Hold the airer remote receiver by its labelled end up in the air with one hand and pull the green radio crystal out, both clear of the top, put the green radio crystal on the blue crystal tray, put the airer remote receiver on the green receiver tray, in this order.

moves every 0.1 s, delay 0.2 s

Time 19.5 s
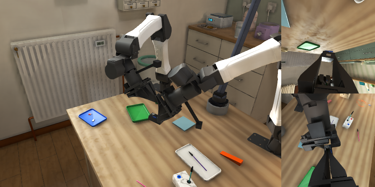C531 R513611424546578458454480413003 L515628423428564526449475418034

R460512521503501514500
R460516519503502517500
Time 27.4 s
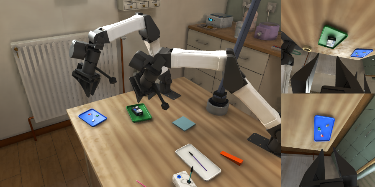C531 R440625458461591489468475409030 L498627458466576555411493455052

hold
hold
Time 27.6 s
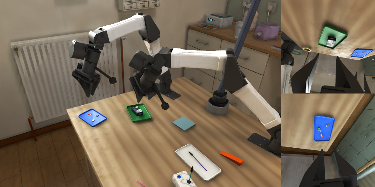C531 R440625458461591489468475409030 L498627458466576555411493455052

hold
hold
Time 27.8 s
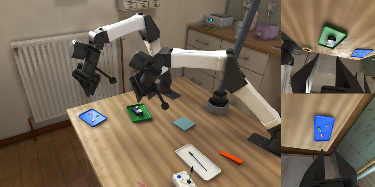C531 R440625458461591489468475409030 L498627458466576555411493455052

done
